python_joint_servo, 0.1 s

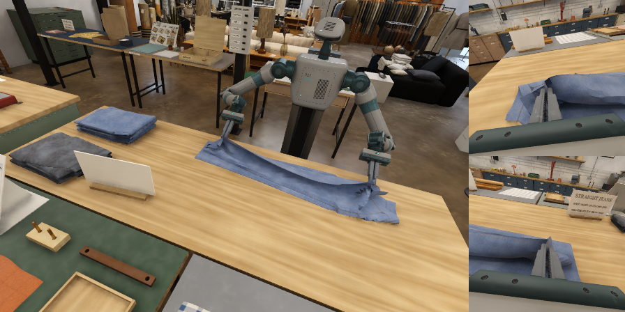R joints -5 54 -2 135 -163 58 -137, 584 -406 919, 90 0 -45, 0 -100 0, 6. L joints 4 41 -5 131 -164 65 -149, 624 372 913, 90 0 -44, 0 -100 0, 5. Torso joints 684. Base. Camera 1602 -25 1617, -76 -23 -61, -35 93 8
right.servo_j([-0.094, 0.936, -0.036, 2.348, -2.838, 1.019, -2.398])
right.gripper.move(0.006)
left.servo_j([0.072, 0.710, -0.082, 2.285, -2.856, 1.137, -2.593])
left.gripper.move(0.005)
torso.move(0.684)
base.move(0.000, 0.000, 0.000)

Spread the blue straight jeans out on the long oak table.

right.servo_j([-0.013, 0.934, -0.052, 2.334, -2.832, 1.022, -2.404])
left.servo_j([0.125, 0.702, -0.079, 2.277, -2.859, 1.128, -2.602])
left.gripper.move(0.000)
